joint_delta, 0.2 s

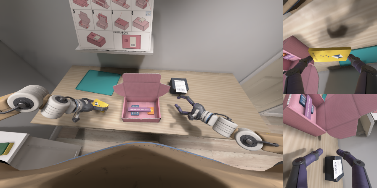R joints 27 68 -91 118 30 -8 71, 368 -225 964, 73 57 -38, 53 -12 84, 36, tips 0 -27 146, 0 26 146. L joints 43 63 -64 132 -56 -42 18, 352 260 956, 48 -23 -85, 43 90 0, 95, tips 0 57 146, 0 -55 146. Torso joints 614. Base. Head 0 56. Camera 86 0 1471, 56 0 -83, 0 -100 0

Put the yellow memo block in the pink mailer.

R501500500499499500501500t500500500i500500500 L538398478490416467556485t500492501i500513501
